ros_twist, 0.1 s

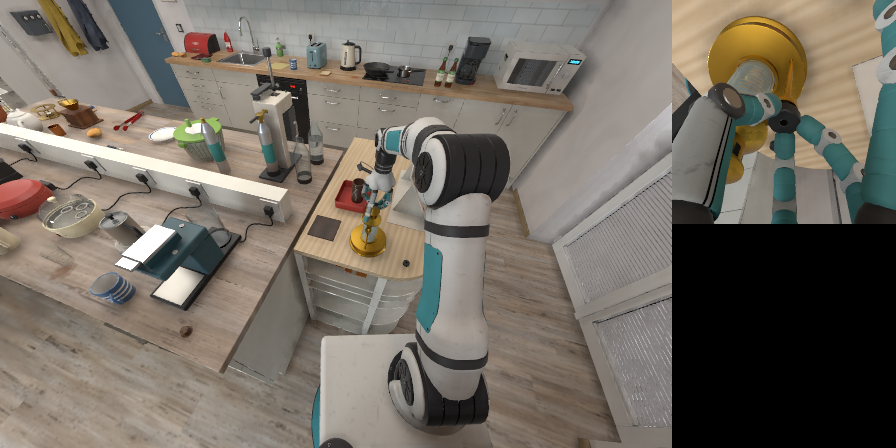R 634 16 169, -9 3 -100, -18 -98 -2, 20, tips 0 -17 146, 92 -30 144, 11 14 146, -10 15 146, -101 -32 139. Base. Camera 21 185 777, 65 -2 -76, -2 -100 0

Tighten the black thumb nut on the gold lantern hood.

twist: {linear: {x: 0.000, y: 0.000, z: 0.000}, angular: {x: -0.03, y: 0.01, z: -0.46}}
gripper: {position: 0.005}
thumb: {thumb_x: 0.000, thumb_y: 0.000, thumb_z: 0.000}
index: {index_x: 0.000, index_y: 0.000, index_z: 0.000}
middle: {middle_x: 0.000, middle_y: 0.000, middle_z: 0.000}
ring: {ring_x: 0.000, ring_y: 0.000, ring_z: 0.000}
little: {little_x: 0.000, little_y: 0.000, little_z: 0.000}
cmd_vel: {linear: {x: 0.000, y: 0.000}, angular: {z: 0.00}}
